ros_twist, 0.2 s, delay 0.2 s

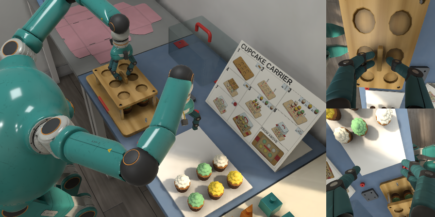R 446 -335 163, 0 1 -100, -95 33 0, 93, tips 0 -56 146, 12 55 147, -12 55 146. L 427 50 136, -3 1 -100, 100 0 -3, 25, tips 0 21 145, 12 -21 147, -12 -21 147. Base. Camera 27 -941 1044, 35 59 -73, 86 -52 -1

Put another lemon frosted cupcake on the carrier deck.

right_twist: {linear: {x: 0.028, y: -0.234, z: -0.069}, angular: {x: -0.02, y: 0.04, z: -0.54}}
right_gripper: {position: 0.094}
right_thumb: {thumb_x: 0.000, thumb_y: 0.000, thumb_z: 0.000}
right_index: {index_x: 0.000, index_y: 0.000, index_z: 0.000}
right_middle: {middle_x: 0.000, middle_y: 0.000, middle_z: 0.000}
left_twist: {linear: {x: 0.112, y: 0.192, z: 0.047}, angular: {x: 0.00, y: 0.00, z: 0.00}}
left_gripper: {position: 0.039}
left_thumb: {thumb_x: 0.000, thumb_y: 0.000, thumb_z: 0.000}
left_index: {index_x: 0.000, index_y: 0.000, index_z: 0.000}
left_middle: {middle_x: 0.000, middle_y: 0.000, middle_z: 0.000}
cmd_vel: {linear: {x: 0.000, y: 0.000}, angular: {z: 0.00}}
